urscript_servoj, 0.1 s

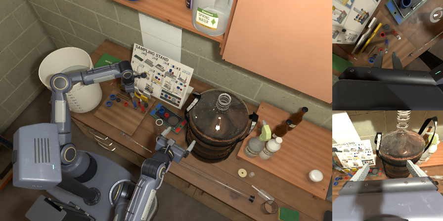R joints -13 -37 -2 124 -38 37 19, 365 -290 461, 88 -2 -47, -3 -100 0, 109. L joints 15 52 51 74 -56 85 -13, 556 133 214, 1 0 -100, -80 -60 0, 25. Torso joints 579. Base. Camera 8 -456 1448, 39 25 -89, 51 -86 -2
servoj([-0.2300, -0.6466, -0.0296, 2.1581, -0.6617, 0.6430, 0.3381]) # right
rq_move(2) # right
servoj([0.2541, 0.9015, 0.8964, 1.2930, -0.9770, 1.4800, -0.2182]) # left
rq_move(196) # left
set_torso([0.579])
set_base([0.000, 0.000, 0.0000])

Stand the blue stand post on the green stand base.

servoj([-0.2290, -0.6454, -0.0292, 2.1579, -0.6624, 0.6423, 0.3391]) # right
servoj([0.2659, 0.9055, 0.8870, 1.3030, -0.9791, 1.4694, -0.2219]) # left
set_base([0.000, 0.000, 0.0001])
